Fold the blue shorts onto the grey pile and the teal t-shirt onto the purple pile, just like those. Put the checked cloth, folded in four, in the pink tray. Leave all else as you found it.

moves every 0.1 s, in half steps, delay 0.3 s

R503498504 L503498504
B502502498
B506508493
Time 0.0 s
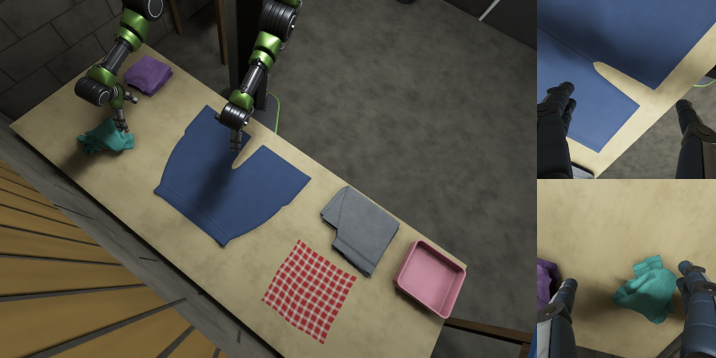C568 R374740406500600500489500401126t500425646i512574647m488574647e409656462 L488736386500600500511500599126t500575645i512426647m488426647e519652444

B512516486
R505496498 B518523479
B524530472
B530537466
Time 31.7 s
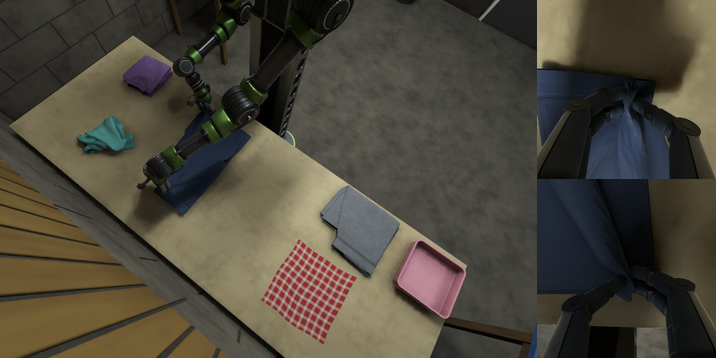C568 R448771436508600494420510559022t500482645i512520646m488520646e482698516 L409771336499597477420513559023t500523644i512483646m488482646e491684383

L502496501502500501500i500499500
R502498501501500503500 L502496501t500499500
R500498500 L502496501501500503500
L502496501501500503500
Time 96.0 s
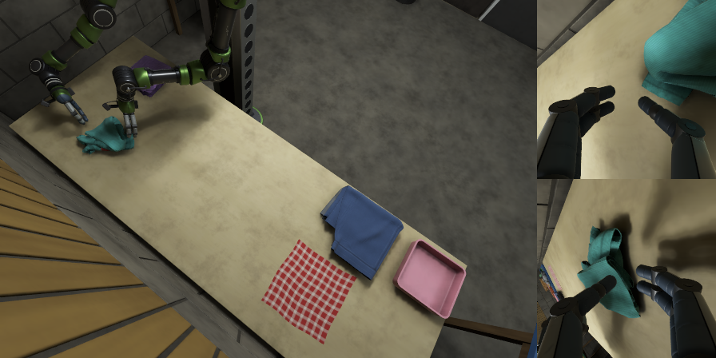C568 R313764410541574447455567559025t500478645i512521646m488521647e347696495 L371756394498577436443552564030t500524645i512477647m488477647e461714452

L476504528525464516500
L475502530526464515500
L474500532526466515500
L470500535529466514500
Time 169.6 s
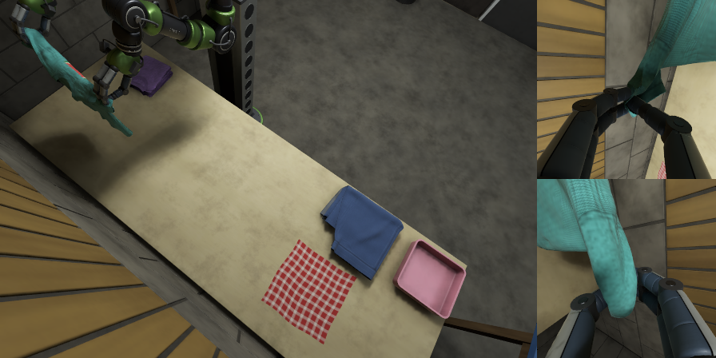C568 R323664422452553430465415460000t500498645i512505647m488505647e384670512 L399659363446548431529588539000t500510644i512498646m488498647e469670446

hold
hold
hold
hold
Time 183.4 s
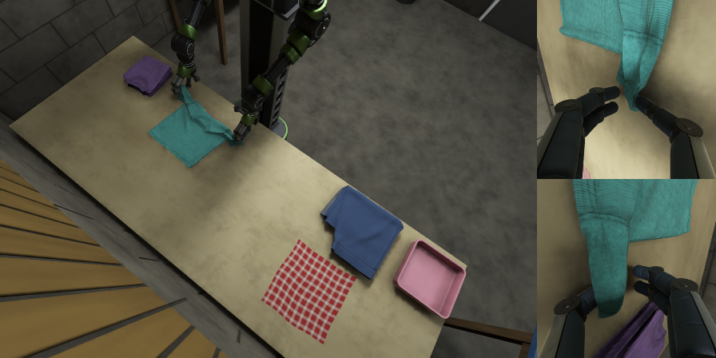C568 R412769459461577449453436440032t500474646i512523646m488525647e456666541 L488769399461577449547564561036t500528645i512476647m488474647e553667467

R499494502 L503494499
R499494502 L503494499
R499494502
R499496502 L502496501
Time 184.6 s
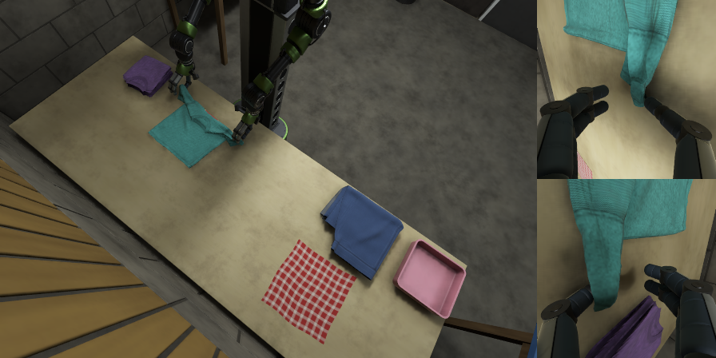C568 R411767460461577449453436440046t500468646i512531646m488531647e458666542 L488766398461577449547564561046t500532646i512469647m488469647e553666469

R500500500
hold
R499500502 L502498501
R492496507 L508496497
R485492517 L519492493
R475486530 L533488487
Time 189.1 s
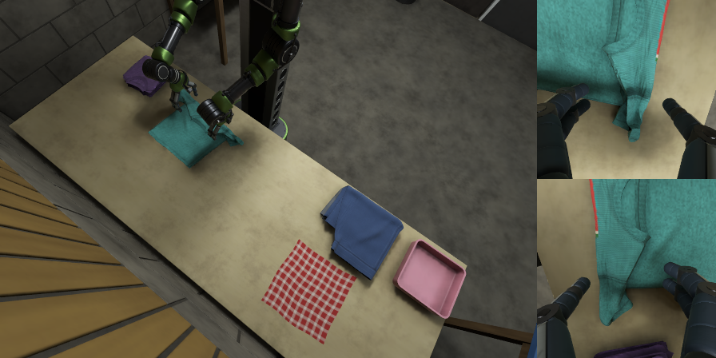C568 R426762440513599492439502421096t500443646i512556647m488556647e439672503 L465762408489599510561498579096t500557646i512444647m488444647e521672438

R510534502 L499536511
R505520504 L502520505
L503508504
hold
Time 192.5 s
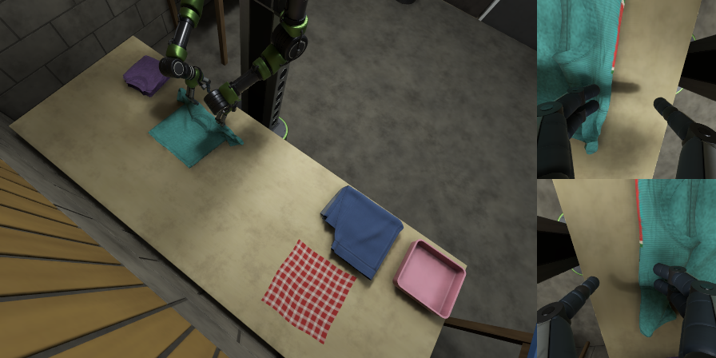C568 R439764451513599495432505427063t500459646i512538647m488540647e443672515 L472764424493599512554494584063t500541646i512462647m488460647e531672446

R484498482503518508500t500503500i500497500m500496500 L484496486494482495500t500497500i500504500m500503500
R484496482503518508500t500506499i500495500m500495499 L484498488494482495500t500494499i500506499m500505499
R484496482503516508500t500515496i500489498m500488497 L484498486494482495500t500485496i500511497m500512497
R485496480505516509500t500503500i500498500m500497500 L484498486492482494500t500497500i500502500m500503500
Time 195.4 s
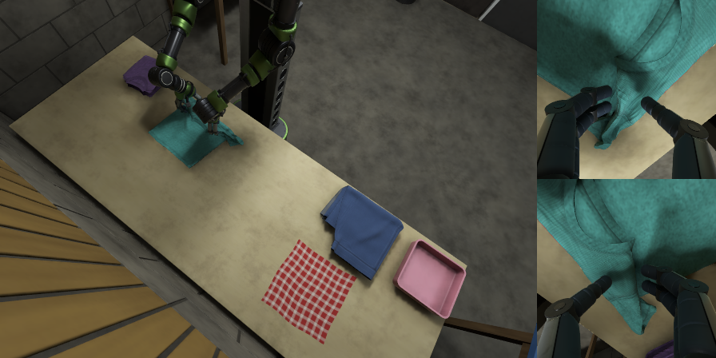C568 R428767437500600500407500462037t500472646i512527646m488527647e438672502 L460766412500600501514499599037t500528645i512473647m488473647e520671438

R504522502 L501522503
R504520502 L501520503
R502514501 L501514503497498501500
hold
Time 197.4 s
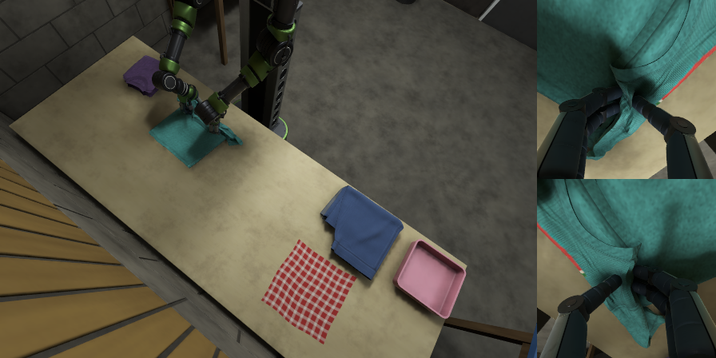C568 R430773438500600500407500462010t500487646i512515646m488513647e438672500 L460773414500600500513500599010t500514646i512487647m488487647e519671438

R504500502t500507499i500494499m500494499 L502500505t500494499i500507499m500506499
R504500502t500508499i500493499m500493499 L502500505t500495499i500508499m500507499
Rt500503499m500492499 Lt500498499i500509499m500508499
Ri500493499m500496498 Li500504498
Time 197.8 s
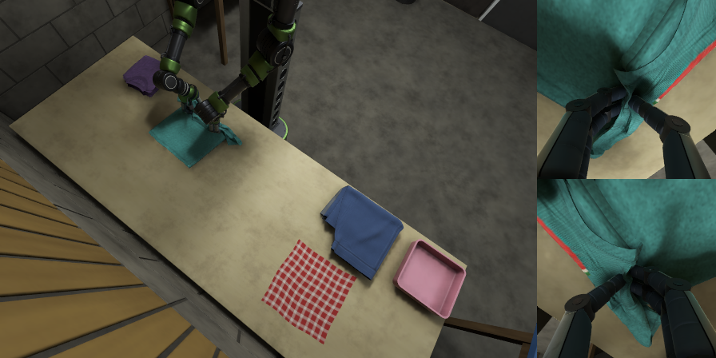C568 R430772438500600500407500462002t500491647i512511647m488509648e438672501 L460773415500600500513500599002t500510647i512491648m488492648e519671438

Ri500492499 Lt500486494i500511494m500510495
Ri500492499 Lt500477489i500518491m500516492
Rt500505498i500496498m500496498 Lt500470484i500523488m500521488
Rt500514494i500490495m500489496
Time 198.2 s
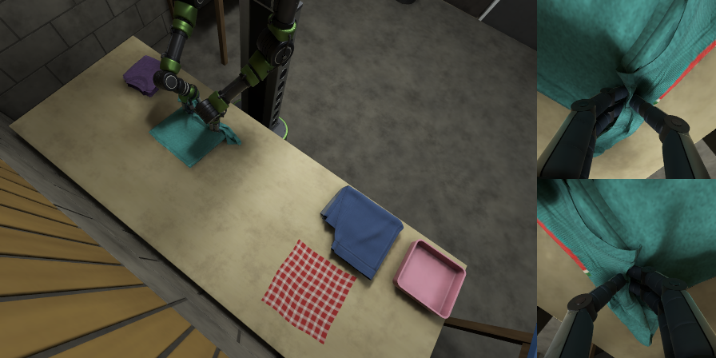C568 R431772438500600500407500462000t500491648i512509648m488508648e438672501 L460772415500600500513500599001t500512647i512493649m488494649e519671438

Rt500523488i500484491m500482492 Lt500472484
Rt500528483i500478488m500478489
Ri500479489
hold
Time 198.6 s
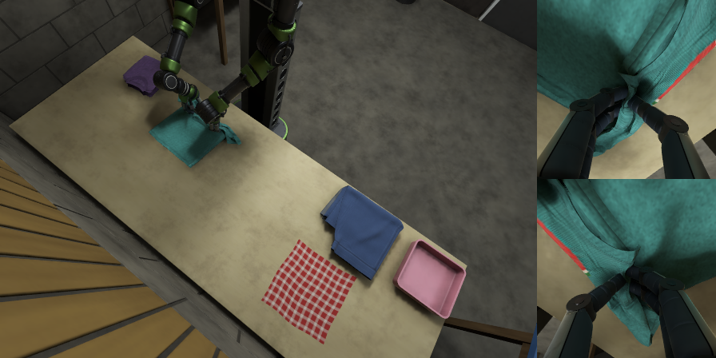C568 R431773438500600500407500462000t500492647i512507648m488507647e438672501 L460772415500600500513500599000t500509646i512493648m488494648e520671438

hold
R501490503496500503500 L502490501499500502500
R502478505494500504500 L504478502496500505500
R503462508490500506500 L507462503492500507500
R504448511489500508500 L508448506487500509500
R504440511487500509500 L508440506487500509500
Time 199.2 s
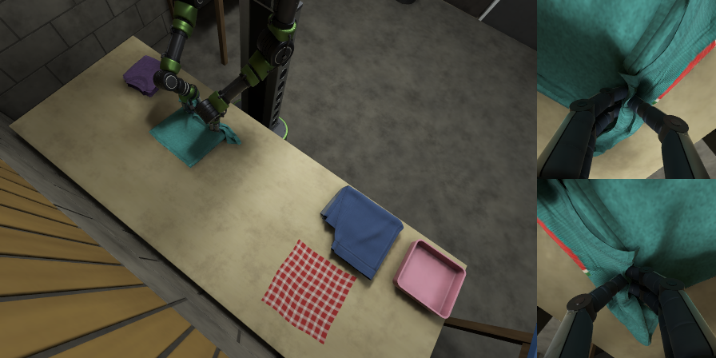C568 R430772438499600499407499462000t500493646i512507647m488506647e439672503 L460772415500600499513501599000t500509646i512493648m488494648e521672439

R502438510486500511500 L509438504487500509500
R500440509486500511500 L509440504487500509500
R500442509486500511500 L509442504487500509500
R501450507489500508500 L507450503489502508500
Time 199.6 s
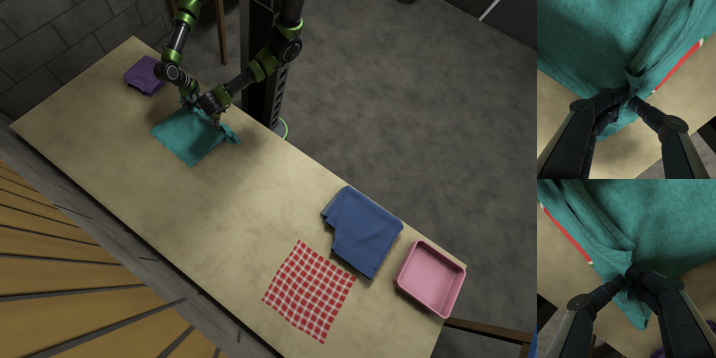C568 R431763439495600493408492463000t500493646i512507647m488506647e443672514 L461763415494600493513508599000t500509646i512493648m488494648e531672445

R502462505492500507500 L505462503492500507500
R502478505 L504478502494500504500
hold
hold
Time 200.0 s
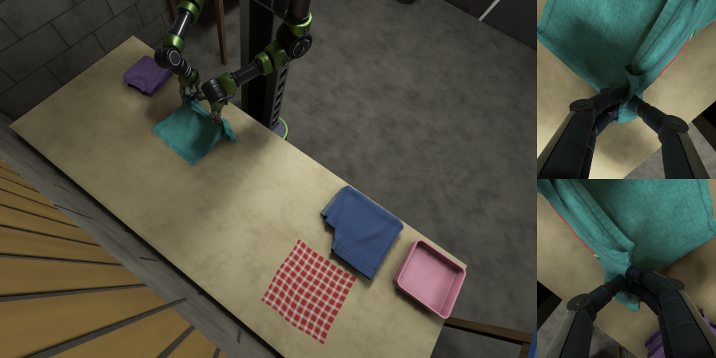C568 R431753440489598485408484464000t500493646i512507647m488506647e445672522 L462753416489598485513516598000t500509646i512493648m488495648e538672450

hold
R500498500
hold
hold
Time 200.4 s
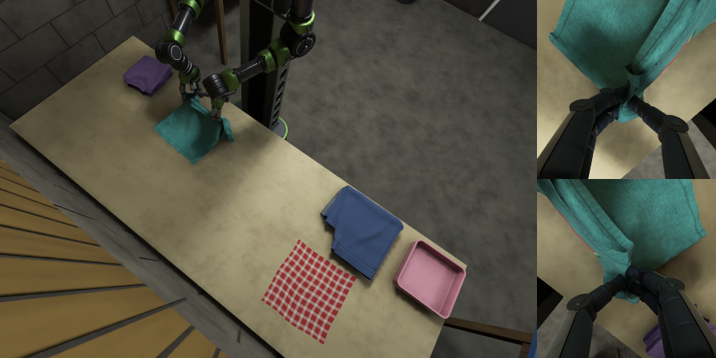C568 R431751441487598484409482464000t500493646i512507647m488506647e445671523 L463751416488598483512518598000t500509646i512493648m488495648e539672450

hold
R499510502501500498500 L502508501503500499500
R500520500505500494500 L502518501506500496500
R500536500511500492500 L500534500511500492500
R500544500516500490500 L498544499515500487500
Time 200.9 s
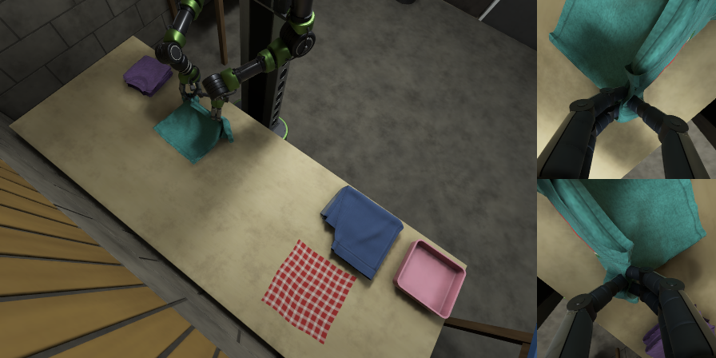C568 R431751441487598484409482464000t500493646i512507647m488506647e445671523 L463751416488598484512518598000t500509646i512493648m488495648e539672450

R500552500518500486500 L498552499518500486500
R501552498518500486500 L498552499518500486500
R500546500514500489500 L500546500516500490500
R502534501511500492500 L501534503511500492500
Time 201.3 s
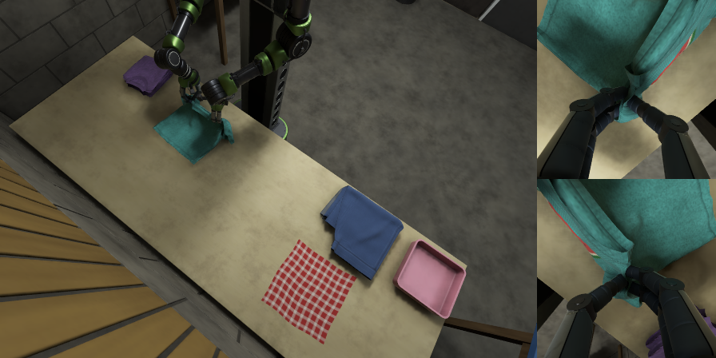C568 R431758441493599491408490463000t500493646i512507647m488506647e443672515 L463758416493599490513510599000t500509646i512493648m488495648e532672446

R503518504507500494500 L503518504507500494500
hold
hold
L502500501
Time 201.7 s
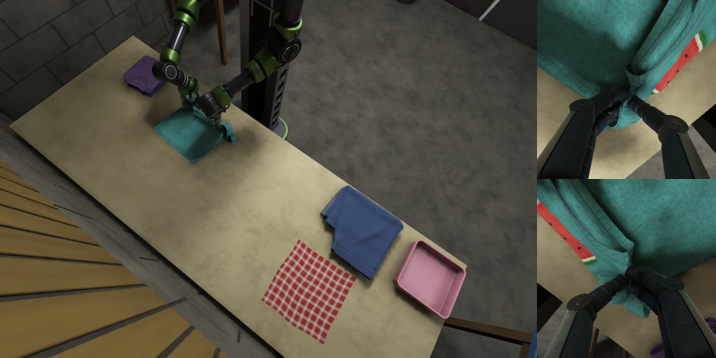C568 R431766440500600499407499462000t500493646i512507647m488506647e441672507 L462766416500600499513501599000t500509646i512493648m488495647e525672442

hold
R500500500 Lt500474485m500520489
R502500501t500517490i500487493m500488494 L501500503t500482490i500515492m500513493
Rt500501496i500501497m500501497 Lt500498496i500500496m500498497
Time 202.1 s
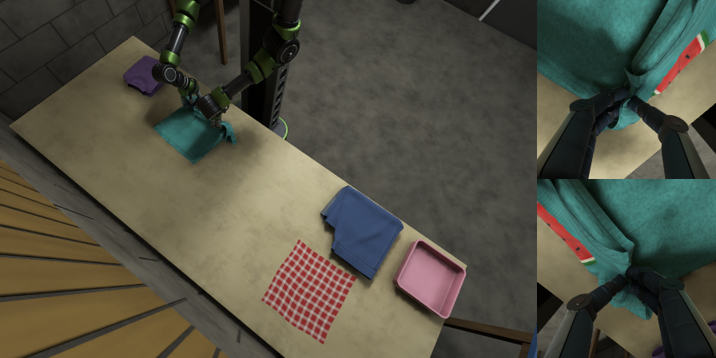C568 R431766441500600500407500462000t500493646i512507647m488506647e440672507 L463766416500600500513500599000t500509646i512493648m488495647e525672441

Rt500489499i500510499m500511500 L502498505t500509499i500490498m500489499
R503498504t500487500i500511500m500513500 Lt500511500i500488499m500487499
Rt500487501i500511501m500512501 L502498505t500512502i500488501m500488501
R505500503t500495501i500505501m500505501 Lt500505501i500495501m500495501
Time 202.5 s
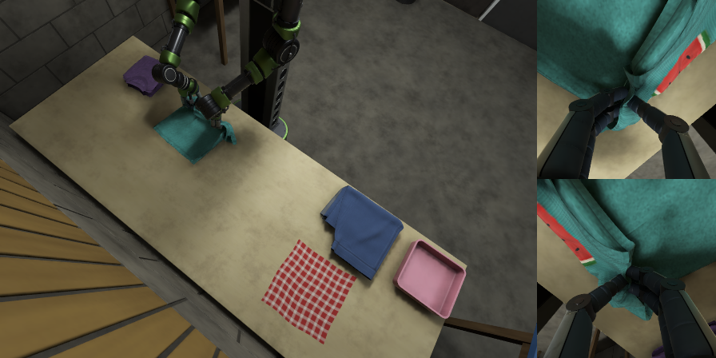C568 R431766440500600500407500462000t500492645i512508646m488507646e440672507 L462766416500600500514500599000t500509644i512492646m488493646e525672441

Ri500501500m500501500 Lt500501500
R505500503t500501500 L501500503t500499500i500501500
Rt500501500
L502500505t500499500
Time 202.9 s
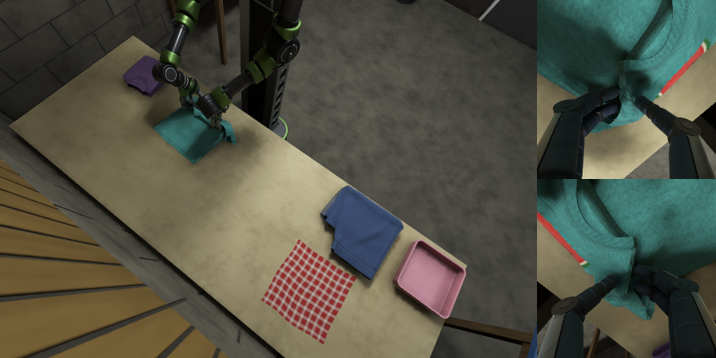C568 R432766441500600500407500462022t500479646i512519647m488519647e441672507 L463766417500600500514500599022t500520646i512481647m488481647e525672442

hold
hold
hold
R504502502t500504500i500496500m500496500 Lt500496500i500504500m500505500
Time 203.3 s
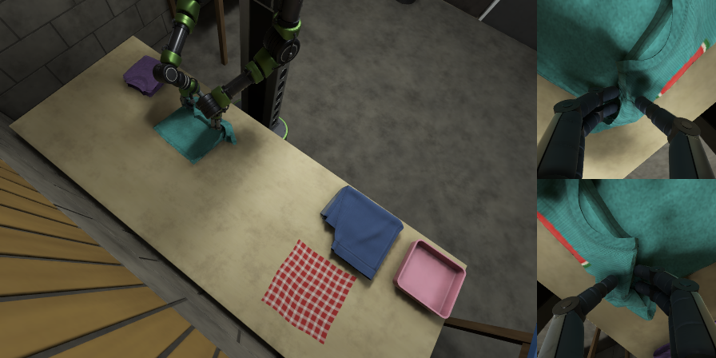C568 R432766441500600500407500462021t500480646i512518647m488518646e441672508 L463766417500600500514500599021t500519646i512482647m488482647e525672442

R504504502t500505500i500495500 L501500503t500495500i500505500m500506500
R504506502t500505500i500495500m500496500 Lt500495500i500505500m500506500
R503506504t500505500i500495500m500496500 L502502505t500495500i500505500m500506500
R503504504t500505500i500495500m500496500 Lt500495500i500505500m500506500
R504502502t500505500i500495500m500496500 Lt500495500i500505500m500506500
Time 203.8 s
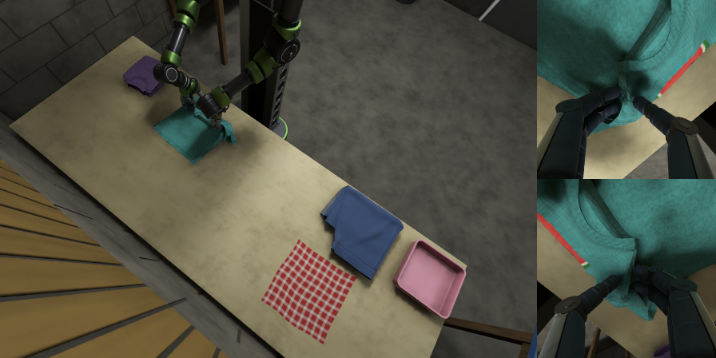C568 R432767441500600500407500462014t500484646i512515647m488515646e441672507 L463766417500600500514500599013t500516646i512485647m488486647e525672442

R504500502t500505500i500495500m500495500 L501500503t500495500i500505500m500506500
Rt500505500i500495500m500495500 Lt500495500i500505500m500506500
Rt500506500i500494500m500495500 Lt500494500i500506500m500507500
Rt500506500i500494500m500495500 Lt500495499i500507499m500507499
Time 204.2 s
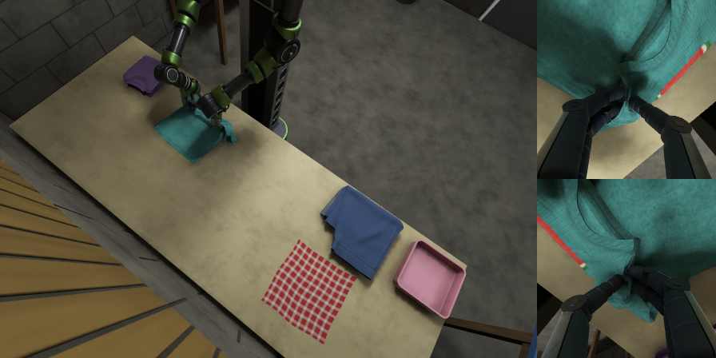C568 R433768441500600500407500462003t500490646i512510647m488511646e441672507 L463766418500600500514500599002t500510646i512490647m488492647e525672442

Rt500507499i500493499m500494500 Lt500498499i500508499
Rt500502498m500493499 Lt500490496i500508497m500509496
Rt500505498i500495498 Lt500481491i500514493m500516492
Rt500515493i500489495m500490495 Lt500472485i500520489m500522488
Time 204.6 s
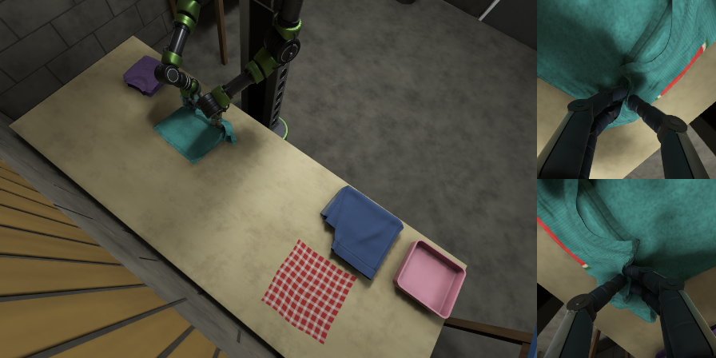C568 R433767441500600500407500462000t500492647i512507648m488508648e441672507 L463767418500600500514500599000t500510648i512492648m488494649e525672442

Rt500524488i500483491m500484492 Lt500471483i500522488m500523487
Rt500530482i500478487m500479488
Ri500478488
Li500520489
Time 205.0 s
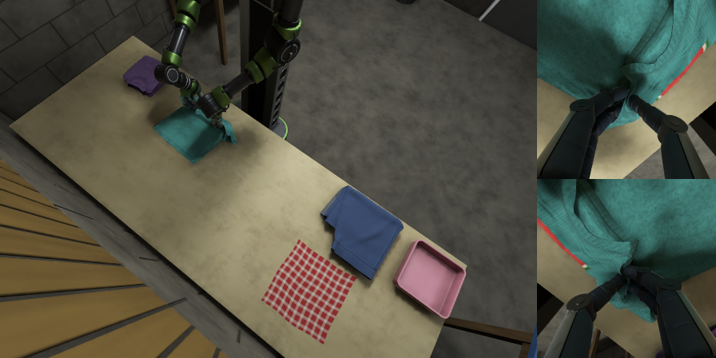C568 R433767441500600500407500462000t500492647i512505648m488506648e441672507 L463767418500600500514500599000t500509647i512494648m488495648e525672442

Rt500528483
L501496503499500502500
R501490503496500503500 L502488501496500503500
R501478503493500506500 L504478502493500506500
R502460505489500508500 L504464502489500508500
R502448505486500511500 L505452504486500511500
R501442507483500512500 L505444503483500512500
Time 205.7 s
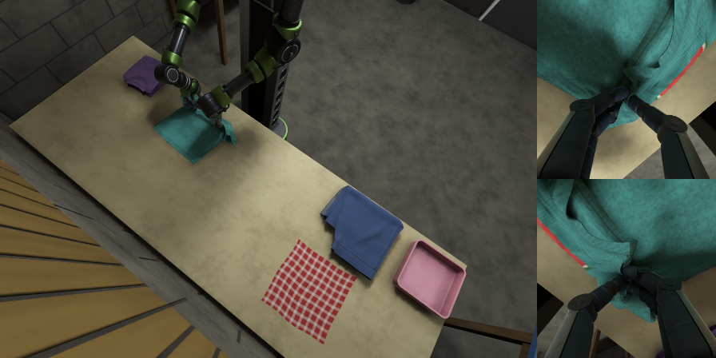C568 R433767441499600499407499462000t500493647i512505648m488506647e441672510 L463765418499600499513501599000t500509647i512495647m488496648e527672443

R502440505482500514500 L505442503483500512500
R500440504482500514500 L506442501483500512500
R500442504485500513500 L504444502483500512500
R500450504486500511500 L504454502486500511500
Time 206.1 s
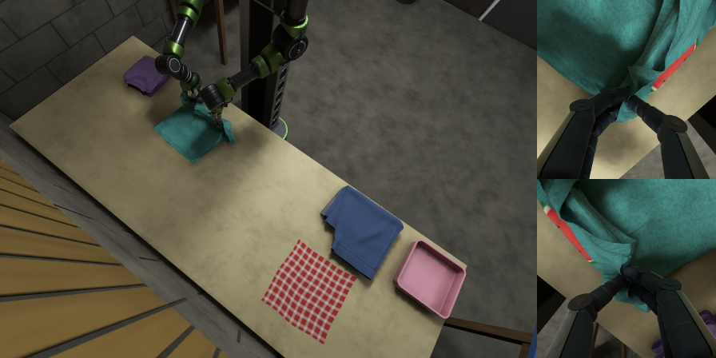C568 R433758442493599490408490463000t500493647i512505648m488506647e444672520 L463757418493599491513510599000t500509647i512495647m488496648e536672449

R501462503489500508500 L504464502489500508500
R501478503 L504480502493500506500
L502490501
hold
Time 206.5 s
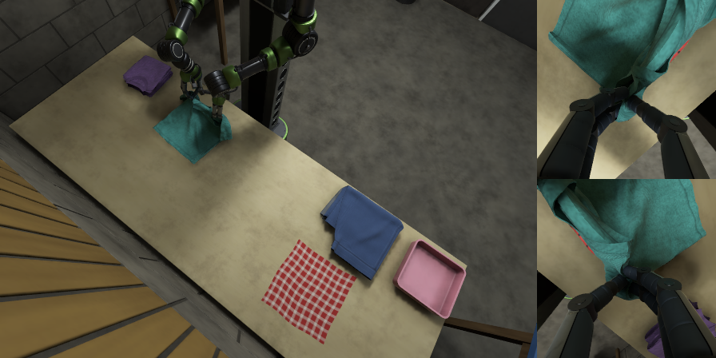C568 R432748442486597481409480464000t500493647i512505648m488506647e446671528 L464748418486597481512520597000t500508646i512495647m488496648e543671452

hold
hold
hold
hold
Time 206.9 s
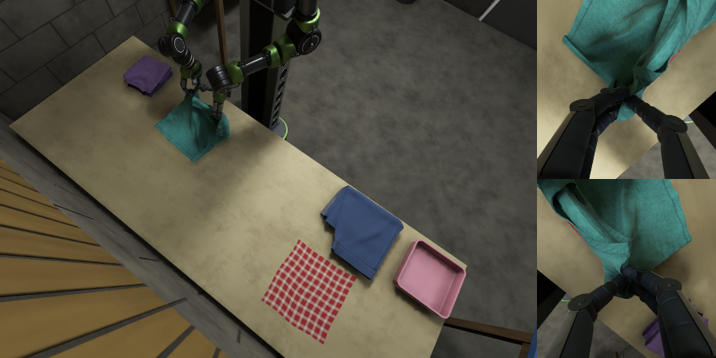C568 R432746442484597480409478464000t500493647i512505648m488506647e446670529 L464746418484597479512523597000t500508646i512495647m488496648e545671453

hold
hold
hold
hold
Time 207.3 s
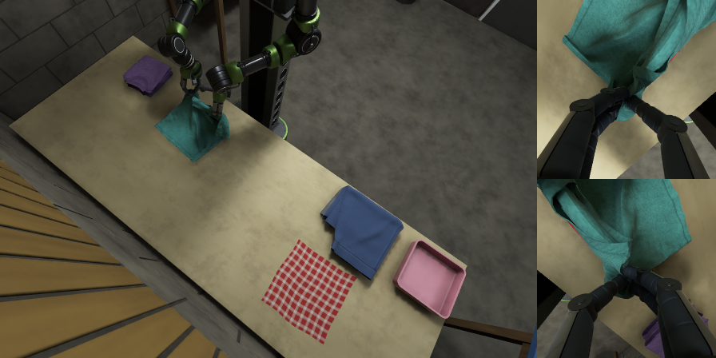C568 R432746442484597480409478464000t500493647i512505648m488506647e446670529 L464746418484597479512523597000t500508646i512495647m488496648e545671453

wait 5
Rt500527485m500491495
Rm500507499
Rm500507499
Rm500507499
Rm500508499
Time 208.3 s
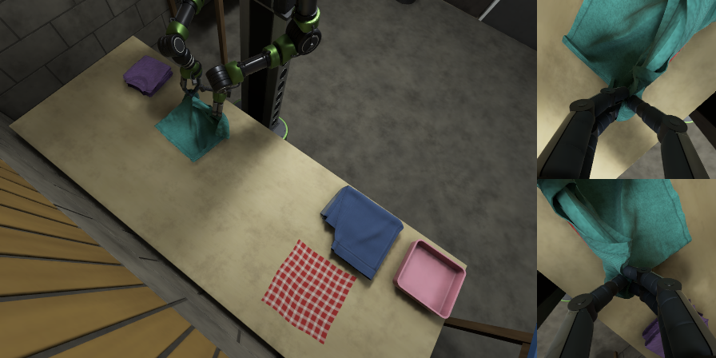C568 R432746442484597480409478464000t500494647i512505648m488508648e446670529 L464746418484597479512523597000t500508646i512495647m488496648e545671453

Rm500509499
Rm500507500
hold
hold
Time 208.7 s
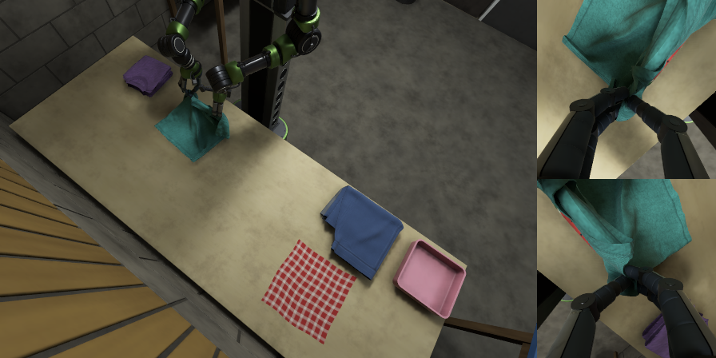C568 R432746442484597480409478464000t500498645i512507648m488519647e446670529 L464746418484597479512523597000t500508646i512495647m488496648e545671453

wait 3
Rm500491501
Rm500484495
Rm500484495
Rm500484494
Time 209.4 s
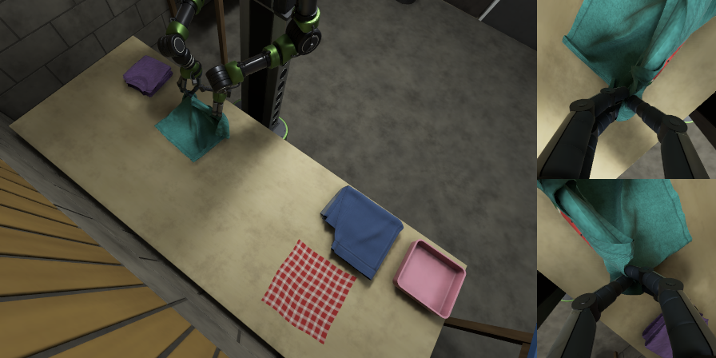C568 R432746442484597480409478464000t500499645i512507648m488524647e446670529 L464746418484597479512523597000t500508646i512495647m488496648e545671453

Rm500485493
Rm500485493
Rm500485493
Rm500485493
